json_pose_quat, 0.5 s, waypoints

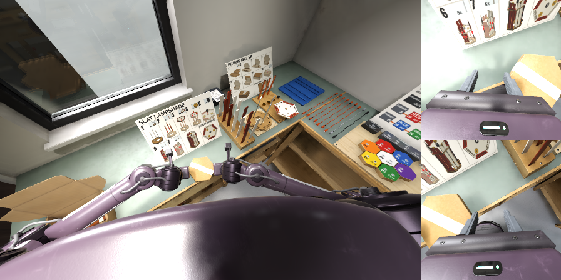R 363 -107 142, 44 -1 -90, -2 -100 0, 58. L 366 105 144, 44 0 -90, -1 -100 -1, 59. Base. Head -8 58. Camera 122 -9 788, 52 -7 -85, -14 -99 0
{"right": {"position": [0.363, -0.107, 0.142], "rotation": [0.003, 0.974, -0.007, 0.228], "gripper": 0.058}, "left": {"position": [0.366, 0.105, 0.144], "rotation": [0.002, -0.974, 0.006, -0.225], "gripper": 0.059}, "base": [0.000, 0.000, 0.000], "head": [-0.140, 1.013]}

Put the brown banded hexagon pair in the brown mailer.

{"right": {"position": [0.363, -0.104, 0.143], "rotation": [-0.002, 0.973, -0.006, 0.229], "gripper": 0.059}, "left": {"position": [0.366, 0.103, 0.145], "rotation": [-0.003, -0.974, 0.007, -0.225], "gripper": 0.070}, "base": [-0.002, 0.014, 0.015]}
